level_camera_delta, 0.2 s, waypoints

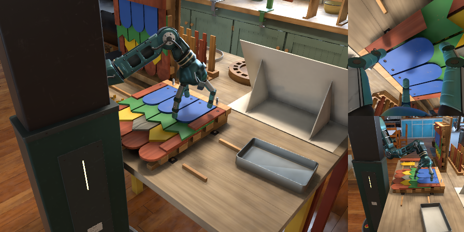R 70 530 941, 8 99 9, -97 5 24, 118, tips 0 -58 153, 75 43 152, -50 29 152. Base. Camera 633, 1 53 85, 100 -1 0

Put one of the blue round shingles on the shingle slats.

R500509500500500499499t500500499i499500500m500500500 B500500500
